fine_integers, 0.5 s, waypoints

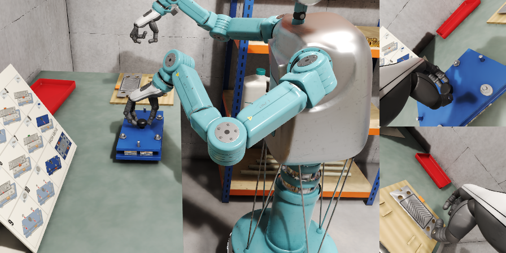R 637 -273 177, 0 0 -100, 96 27 0, 15, tips 17 26 106, 17 68 108, 6 44 74. L 564 182 80, 0 0 -100, -100 -1 0, 27, tips 15 -29 123, 26 -71 127, 6 -71 126. Base. Camera 377 1194 635, 4 -87 -49, -100 -7 5
63700,-27304,17734,18965,25005,-24,1519,1712,2576,10626,1717,6810,10767,621,4379,7449,56382,18203,7981,-22314,22108,-14,2667,1509,-2919,12331,2554,-7061,12655,597,-7110,12613,0,0,0

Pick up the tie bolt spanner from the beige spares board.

63769,-27344,17728,18854,25035,-84,1430,1704,2614,10597,1711,6809,10769,621,4374,7397,55892,11317,11241,-22223,22211,1,4101,1505,-1887,12423,2440,-7538,12546,599,-7408,12542,18,1,-2
